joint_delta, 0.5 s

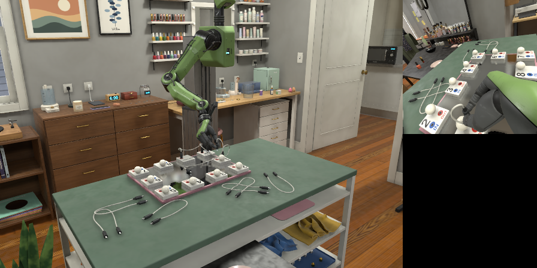R joints -15 51 85 -41 139, 451 -572 937, 73 4 -68, -6 -99 -12, 0, tips 13 36 124, 16 58 125, 6 44 66, -10 42 59. Torso joints 850. Base. Camera 1286 -1674 1415, -61 73 -29, 77 64 -2

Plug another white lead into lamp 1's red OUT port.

R464534441706412500t501505499i500495499m500500500r500500500 B500500500
